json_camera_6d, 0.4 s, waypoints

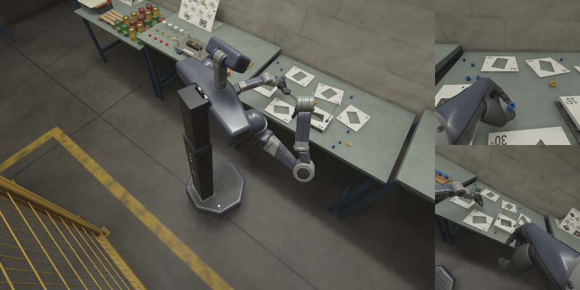R 414 -163 1196, -13 43 89, 70 -60 39, 19, tips 15 23 125, 15 71 125, 7 44 74, -10 40 66, -21 39 60. L 513 -403 1712, 55 66 52, -44 75 -49, 5, tips 15 -31 125, 16 -58 126, 7 -44 66, -10 -42 58, -22 -41 53. Base. Camera 2105, 0 -54 -84
{"right": {"position": [0.414, -0.163, 1.196], "rotation": [-0.704, -0.675, 0.223, 0.699, -0.601, 0.388], "gripper": 0.019, "thumb": [0.015, 0.023, 0.125], "index": [0.015, 0.071, 0.125], "middle": [0.007, 0.044, 0.074], "ring": [-0.010, 0.040, 0.066], "little": [-0.021, 0.039, 0.060]}, "left": {"position": [0.513, -0.403, 1.712], "rotation": [0.712, -0.046, -0.700, -0.436, 0.753, -0.492], "gripper": 0.005, "thumb": [0.015, -0.031, 0.125], "index": [0.016, -0.058, 0.126], "middle": [0.007, -0.044, 0.066], "ring": [-0.010, -0.042, 0.058], "little": [-0.022, -0.041, 0.053]}, "base": [0.000, 0.000, 0.000]}

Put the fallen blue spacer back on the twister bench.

{"right": {"position": [0.414, -0.163, 1.196], "rotation": [-0.704, -0.675, 0.222, 0.699, -0.601, 0.388], "gripper": 0.019, "thumb": [0.015, 0.023, 0.125], "index": [0.015, 0.071, 0.125], "middle": [0.007, 0.044, 0.074], "ring": [-0.010, 0.040, 0.066], "little": [-0.021, 0.039, 0.060]}, "left": {"position": [0.563, -0.406, 1.762], "rotation": [0.673, -0.116, -0.731, -0.403, 0.771, -0.493], "gripper": 0.000, "thumb": [0.017, -0.040, 0.122], "index": [0.018, -0.049, 0.123], "middle": [0.007, -0.044, 0.066], "ring": [-0.010, -0.042, 0.058], "little": [-0.022, -0.042, 0.052]}, "base": [0.000, 0.000, 0.000]}
